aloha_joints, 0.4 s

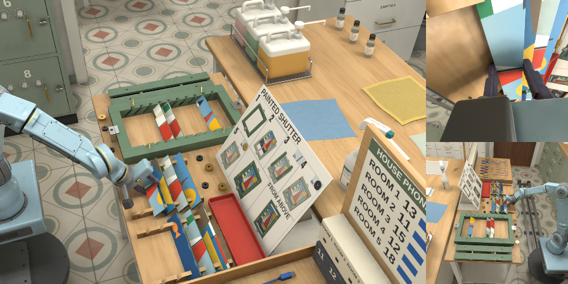R joints 65 21 29 107 16 32 -155, 512 -305 857, 59 -2 -81, 81 -2 59, 39. Torso joints 290. Base. Camera 329 -1312 1968, 28 69 -67, 93 -36 2
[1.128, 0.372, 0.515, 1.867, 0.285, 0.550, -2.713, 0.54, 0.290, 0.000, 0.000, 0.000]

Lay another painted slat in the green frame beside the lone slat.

[1.104, 0.376, 0.500, 1.840, 0.264, 0.568, -2.691, 0.40, 0.290, 0.000, 0.000, 0.000]
